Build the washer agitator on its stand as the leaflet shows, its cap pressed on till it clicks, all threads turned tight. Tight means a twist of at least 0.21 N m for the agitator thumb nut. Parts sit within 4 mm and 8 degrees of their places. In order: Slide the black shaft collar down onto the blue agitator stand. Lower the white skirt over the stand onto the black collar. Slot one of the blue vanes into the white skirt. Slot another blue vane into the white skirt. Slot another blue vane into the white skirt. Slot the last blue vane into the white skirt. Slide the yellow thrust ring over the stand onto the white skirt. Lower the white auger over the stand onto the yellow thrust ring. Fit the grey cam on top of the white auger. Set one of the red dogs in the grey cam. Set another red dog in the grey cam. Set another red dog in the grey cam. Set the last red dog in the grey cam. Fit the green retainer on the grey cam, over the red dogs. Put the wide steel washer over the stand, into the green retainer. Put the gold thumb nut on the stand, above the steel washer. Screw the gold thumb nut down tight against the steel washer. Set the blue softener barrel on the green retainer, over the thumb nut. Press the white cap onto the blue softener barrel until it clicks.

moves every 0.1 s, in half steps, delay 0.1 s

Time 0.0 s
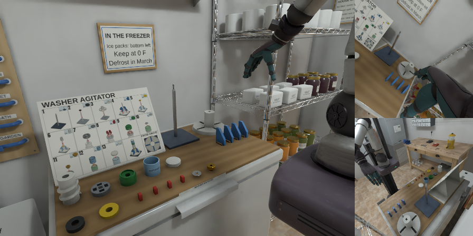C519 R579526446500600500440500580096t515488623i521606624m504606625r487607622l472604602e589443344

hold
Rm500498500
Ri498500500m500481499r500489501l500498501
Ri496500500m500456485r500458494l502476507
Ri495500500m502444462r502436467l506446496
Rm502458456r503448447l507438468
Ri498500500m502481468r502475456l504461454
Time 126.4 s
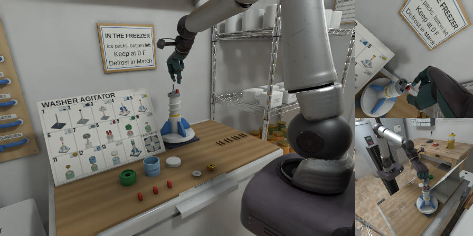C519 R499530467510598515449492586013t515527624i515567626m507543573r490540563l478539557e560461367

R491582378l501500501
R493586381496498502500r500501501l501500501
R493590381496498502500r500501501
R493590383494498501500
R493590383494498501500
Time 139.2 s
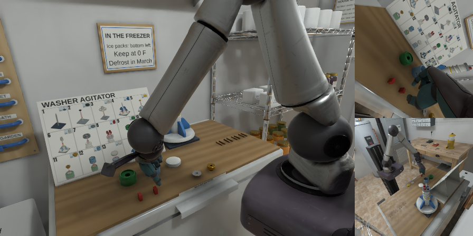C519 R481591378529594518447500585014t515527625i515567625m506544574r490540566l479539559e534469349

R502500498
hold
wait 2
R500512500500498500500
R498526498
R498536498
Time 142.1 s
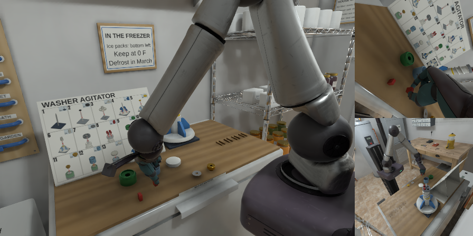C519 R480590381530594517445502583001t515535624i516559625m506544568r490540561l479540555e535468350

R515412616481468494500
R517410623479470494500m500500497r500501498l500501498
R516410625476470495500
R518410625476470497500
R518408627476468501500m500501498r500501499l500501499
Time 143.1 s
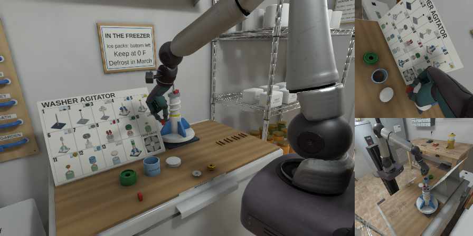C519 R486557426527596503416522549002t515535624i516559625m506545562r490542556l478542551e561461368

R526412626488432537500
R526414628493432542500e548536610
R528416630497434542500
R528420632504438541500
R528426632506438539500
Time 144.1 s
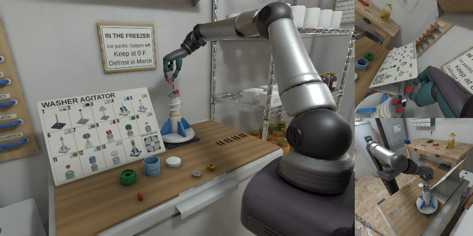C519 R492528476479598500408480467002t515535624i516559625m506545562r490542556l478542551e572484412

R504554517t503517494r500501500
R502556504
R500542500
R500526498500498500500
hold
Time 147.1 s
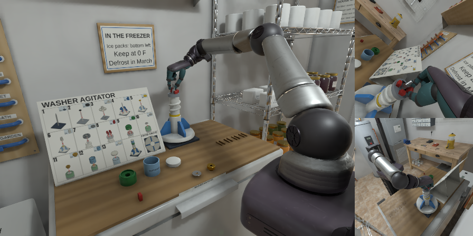C519 R494540482471596502415475454002t516535624i516559625m506545562r490543556l478542551e573493420

R500504486527498493500
R498506486529498491500
R498508484533498490500
R498510486529498489500
R499506490521500492500
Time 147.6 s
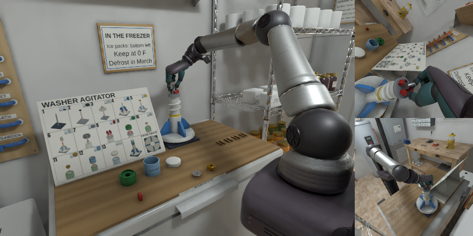C519 R493541480476595520414489449002t516535624i516559625m506545562r490543556l478542551e574486414

hold
hold
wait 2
R500500498500498500500t502510497i501491497
Rt500501500i500499500
Rt500498500i500502500
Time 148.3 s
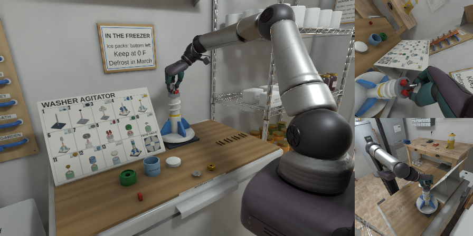C519 R493542480478594526414494449002t516535624i516559625m506545562r490543556l478542551e574482411

R500496498500500500500t500496500i500504500
R500474498t500493500i499507500m500500502r500499502l500499501
R500446496t500492500m500500504r500497503l500498503
R499424488500498500500t500495500i499503500m500499508r500499503l501498506
R497420473500494500500m500499504r500499506l501499503
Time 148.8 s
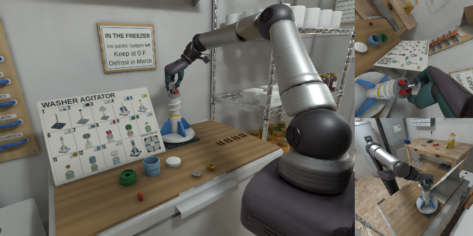C519 R493539480478594526415494448012t515528625i515566626m507545564r490542558l478541552e574482410

R490442443498482498500m500497505
R484470412498472498500t500501500m500499504l500500502
R478508389496458496500m500500505r500500502
R477536379496450496500r500500502
R476558375495444493500r500500502l500500502
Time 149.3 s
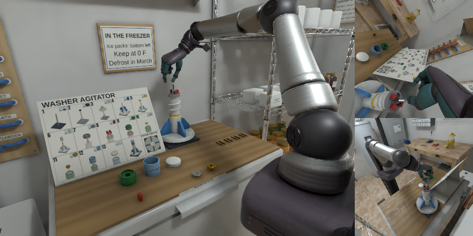C519 R491529469476594523422495438013t515527624i515567626m507543572r490541564l478540557e574478406

R476570375497444494500
R476576373497444494500
R476580373497446494500
R476580373497446494500l501499501
R476582375499446492500
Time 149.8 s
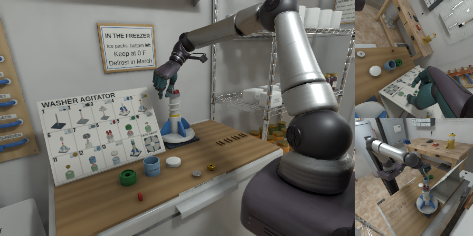C519 R486543444474596511449496414013t515527624i515567626m507544574r490541566l478540559e572477404

R476580375499446492500
R476580375499446492500
R476578373499446494500
R476580373501446494500
R476580373503446494500
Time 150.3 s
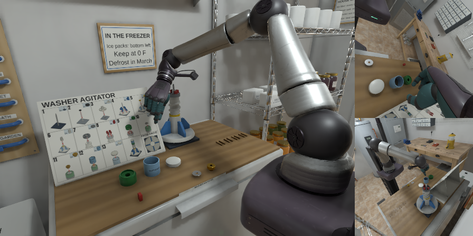C519 R481559419477597501483497401013t515527624i515567626m507544574r490541566l479539560e566479406

R476580373503446494500
R474580372503446494500
R474578374503446494500
R475578377503446494500
R477574381503448494500
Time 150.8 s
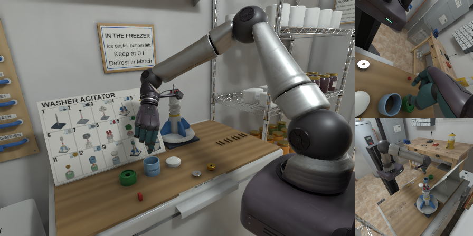C519 R476575394482598495520499402013t515527624i515567626m507544574r490541566l479539560e553484408

R480568393503454494500
R482558407502460496500
R488544428502470498500
R492532447502478498500
R497518470
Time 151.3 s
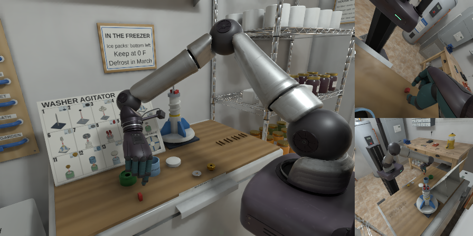C519 R471588374487599492549499413013t515527624i515567626m507544574r490541566l479539560e537492407

R500508484
R501502494500498500500
hold
hold
hold
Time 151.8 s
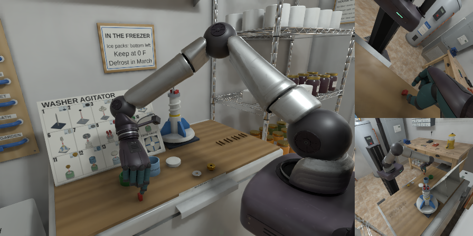C519 R471591370489599492553500415013t515527624i515567626m507544574r490541566l479539560e533494405

hold
R504498500
R504500500
R502512500500498500500
R500526500500496500500
R500536500
R500536500e484516502
R502526500
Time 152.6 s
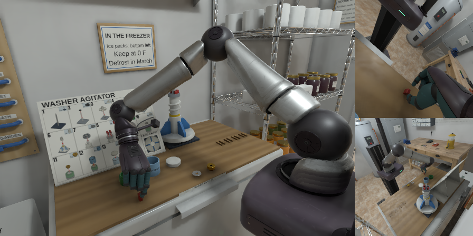C519 R470595370489599492555499416013t515527624i515567626m507544574r490541566l479539560e532496406

hold
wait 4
R504498500
R504498502
hold
R504498502
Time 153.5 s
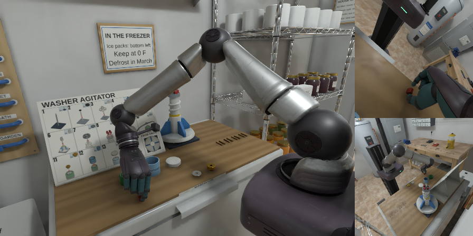C519 R470597370489599492555500416013t515527624i515567626m507544574r490541566l479539560e530497406

hold
hold
Rt499505500i500494500
hold
Rt500505500i501494500
Rt500505500i501494500
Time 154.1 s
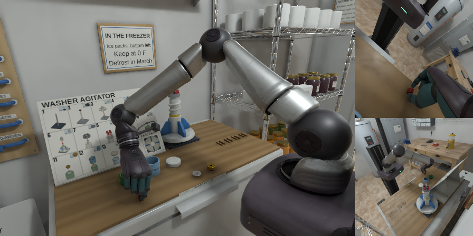C519 R471597370489599492555500416006t515531624i515562626m507544574r490541566l479539560e530497406

Rt501505500i501494500
Rt500501500i500497500
Rt501507498i501493497l500500499
Rt501513495i502487494m500500497r500500497l500500497
Rt502518493i503483493l501500497
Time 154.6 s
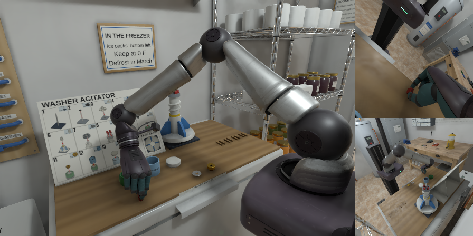C519 R471597370489599492555500416003t515533625i516558626m507544574r490541566l479539559e530497406

Rm500500497r500500497l501501497
R504486502m500500497r500500497l501501498
R505464509500502500500m500500497l501501498
R506448521500514498500m500500497r500500497l500500498
R508446535498536496500
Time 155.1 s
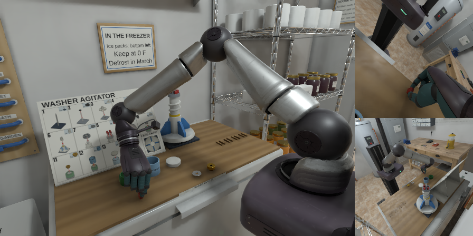C519 R471595371489599492554499416001t515535624i516558625m507544569r490541561l479540555e531496406

R514448554495562493500m500500497r500501497l500500498
R518448574493584491500
R520444589495598489500
R521440597497604488500t502516495m500500497r500501498l500501498
R523440599499608488500
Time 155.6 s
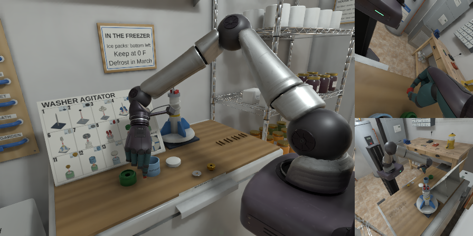C519 R473584384491599494511495401001t515535624i516558625m507544565r490541558l479540553e544488408

R523440601501608488500
R523440601505608491500m500501499r499501499l500501499
R521440599509608491500
R523440599511606491500
R521440599515604492500
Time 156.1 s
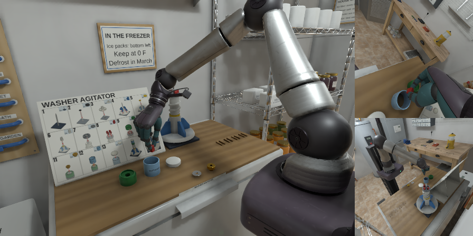C519 R477573403497600502441500419002t515534624i516558625m507545563r490543556l478542551e560476401

R521440599519600494500
R521440599521596496500
R521438599524592501500
R523440599526588503500
R523438597528584505500
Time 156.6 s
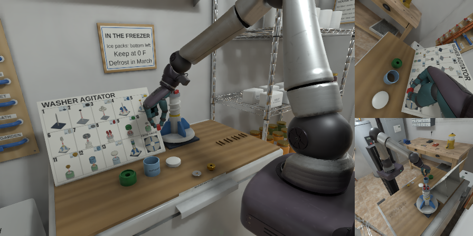C519 R481561424505599513404509473002t515534624i516558625m507545563r489543556l478542551e566465384

R521440597527580509500
R521438597527576511500
R521440599529574513500
R521440599528572515500
R521440599528572515500
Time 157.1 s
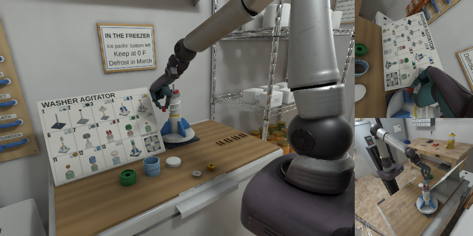C519 R485550444510596526404503528002t515534624i516558625m507545563r489543556l478542551e565461371

R521438599526570517500
R521440599524570517500
R522442595522568517500
R518448589521566514500
R516458574517556512500
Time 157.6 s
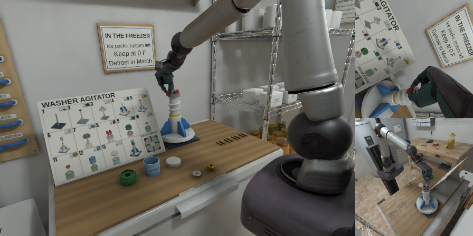C519 R489539463514593535428486568002t515534624i516558625m507545563r489543556l478542551e558461365

R514474558513542511500
R512492540509524509500
R509514523
R507520511504502504500
R504518504
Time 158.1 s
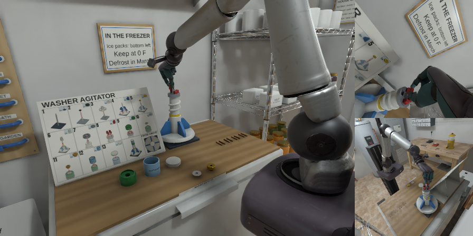C519 R491536473516591538446476581002t515534624i516558625m507545563r489543556l478542551e548463364

Rt503517494
hold
hold
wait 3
R502502500498502498500
R502506500494508495500
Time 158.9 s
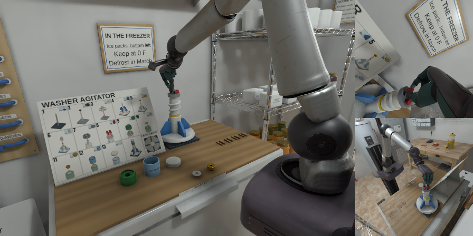C519 R491537473515591539446475580002t515535624i516558625m507545563r489543556l478542551e547464364

R500510500492508495500
R500510498
R500508496494504499500
R503506494494502501500
R502504496490502503500
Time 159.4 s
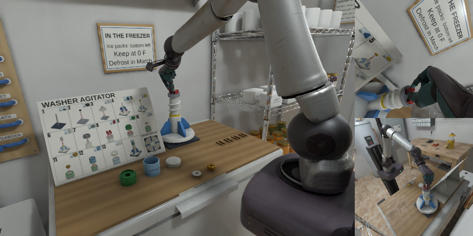C519 R491539473519592534449480583002t515535624i516558625m507545563r489543556l478542551e546465366

R504502500483502504500
R506502505479502506500
R505502509475502507500
R505504511473500507500
R505508511469498507500
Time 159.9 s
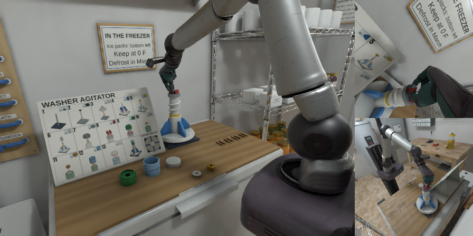C519 R491540473517596523450488586002t515535624i516558625m507545563r489543556l478542551e548465371

R507510513465496504500
R505510511472496503500
hold
R504502502492498503500
hold
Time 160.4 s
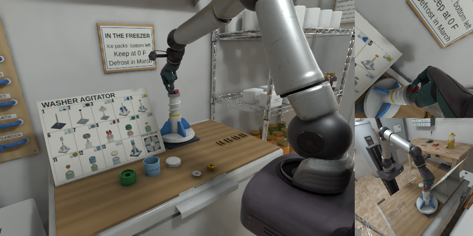C519 R491542474514599506449502586002t516534624i516558625m507545563r489543556l478542551e549467378

hold
R502502498
Rt501515495i502485495
Rt501507498i501493498
R502502498500500498500t500499500i500501500
Rt500497500i500503500
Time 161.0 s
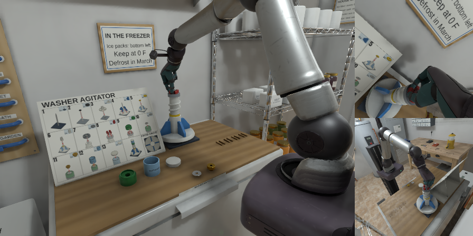C519 R491542474513599505448503586002t516534624i516558626m507545563r489543556l478542551e550467379

Rt500496500i500505500
R502482498t500488500i499514500m500500502r500498502l500499501
R502458498t500476500i500530499m500499507r501497504l501498505
R501434494t500477500i500532499m500499505r500498506l500498504
R497420488500498502500i500517500m499500506l501499506
